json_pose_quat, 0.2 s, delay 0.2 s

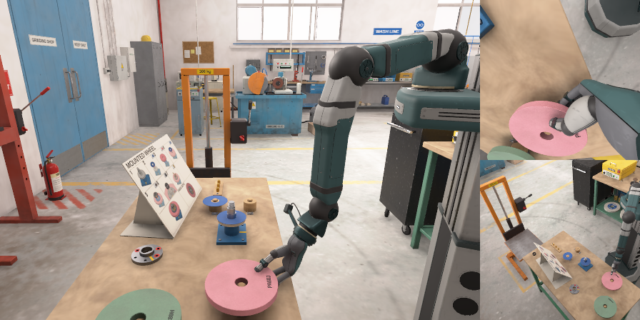R 442 410 48, 71 67 -21, -22 -6 -97, 10, tips 15 34 124, 21 58 125, 4 60 126. Base. Camera 241 1040 572, 36 -88 -31, -93 -38 0
{"arm": {"position": [0.442, 0.410, 0.048], "rotation": [0.591, -0.697, 0.343, -0.217], "gripper": 0.010, "thumb": [0.015, 0.034, 0.124], "index": [0.021, 0.058, 0.125], "middle": [0.004, 0.060, 0.126]}, "base": [0.000, 0.000, 0.000]}

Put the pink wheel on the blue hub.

{"arm": {"position": [0.442, 0.408, 0.077], "rotation": [0.697, -0.599, 0.308, -0.244], "gripper": 0.000, "thumb": [0.020, 0.069, 0.107], "index": [0.019, 0.035, 0.115], "middle": [0.005, 0.046, 0.119]}}
